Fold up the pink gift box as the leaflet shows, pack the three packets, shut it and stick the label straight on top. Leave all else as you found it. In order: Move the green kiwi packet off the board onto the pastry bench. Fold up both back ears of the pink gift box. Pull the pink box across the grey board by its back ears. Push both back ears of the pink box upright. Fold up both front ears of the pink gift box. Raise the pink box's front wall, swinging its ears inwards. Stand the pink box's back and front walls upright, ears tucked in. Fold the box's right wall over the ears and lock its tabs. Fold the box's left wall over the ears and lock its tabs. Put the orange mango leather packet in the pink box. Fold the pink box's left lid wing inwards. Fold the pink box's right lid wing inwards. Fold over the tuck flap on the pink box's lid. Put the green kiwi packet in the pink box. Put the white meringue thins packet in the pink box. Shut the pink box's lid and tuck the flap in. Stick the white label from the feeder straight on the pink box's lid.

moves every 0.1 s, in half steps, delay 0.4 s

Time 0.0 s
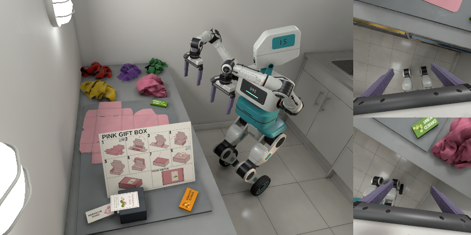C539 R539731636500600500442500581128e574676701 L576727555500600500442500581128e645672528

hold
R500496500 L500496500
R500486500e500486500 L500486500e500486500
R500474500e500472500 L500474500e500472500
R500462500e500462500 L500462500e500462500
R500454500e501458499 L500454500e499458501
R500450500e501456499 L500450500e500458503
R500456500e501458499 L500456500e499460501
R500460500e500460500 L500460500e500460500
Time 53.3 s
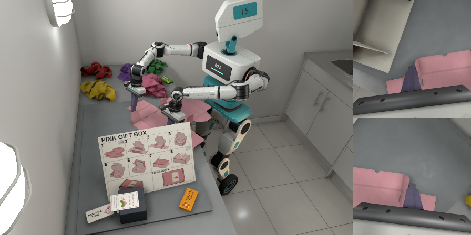C539 R447747560488598483428503569000e479682644 L500747509484598487428498569000e585667509

R526526475493500493500e502512490 L474528525507500507500
R520532480493500493500 L479530518507500507500
R514534486493500493500 L483534514507502507500
R510536490494500491500 L490538510507502507500
R506536494493500493500 L494536506507500507500
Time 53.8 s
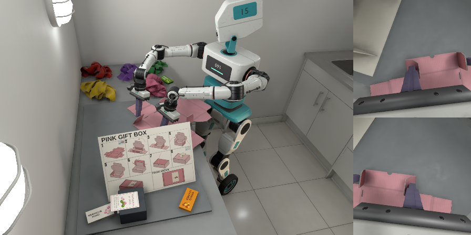C539 R456750552494597477429512569000e479685640 L491750517478597493428489569000e580670512

R503522497 L497522503
R500508500
hold
R500504500501500499500
hold
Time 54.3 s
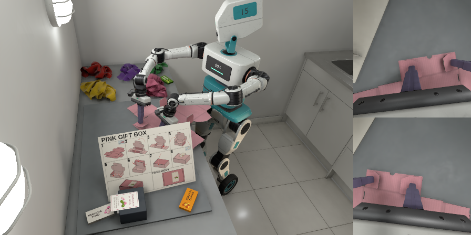C539 R459759548500596471430521568000e479690640 L488759521471596500430479568000e580677511

R499498501 L500498500
R497472503501500501500 L507464501501500501500
R493440504503500503500 L513426507506500503500
R493422504503500503500 L511422528513502504500e521466490
R491428503503500503500e503458492 L502446554520506500500
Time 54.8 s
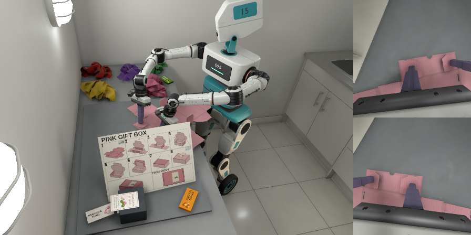C539 R460759548501596471430521568000e479691640 L488759521471596499430479568000e580677511

R472444497504500504500 L492480578527508499500
R452462488506500506500 L486506595531510497500
R439484478507500507500 L486518600534510495500
R435504477506500509500 L485520599534510495500
R453534484 L486532586530510499500e474542517
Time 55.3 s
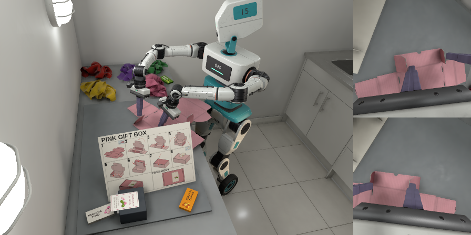C539 R457743549498596473429518568000e480684640 L489744529470595511432471567000e584671509

R473558490 L489544569524508499500e481544515
R487558496501500501500 L494548540513504499500
R496542499 L498550513
R500520500 L500548500
R500506500 L500544500
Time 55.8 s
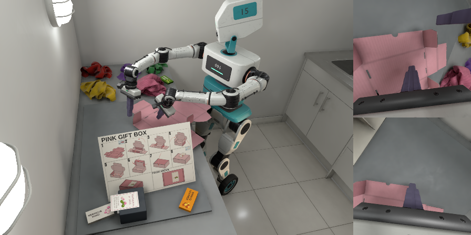C539 R443744545494597478428511569000e486682625 L486750554476588541437454562000e577682513

L500528500
hold
hold
hold
R496502499
